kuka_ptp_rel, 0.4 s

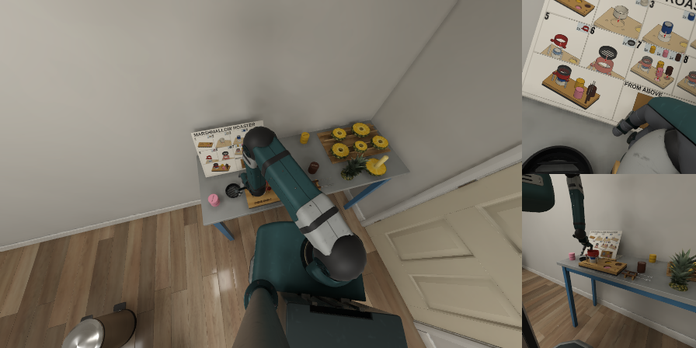R joints -39 74 108 -46 38, 434 348 940, -7 42 -91, 98 17 0, 72, tips 15 -12 123, 15 106 123, 6 44 74. Torso joints 938. Base. Camera 5 180 1871, 48 5 -87, 10 -100 0

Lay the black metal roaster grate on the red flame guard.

PTP_REL {A1 -0.22, A2 0.46, A3 -0.88, A4 0.78, A5 -0.11}
GRIP(72.3)
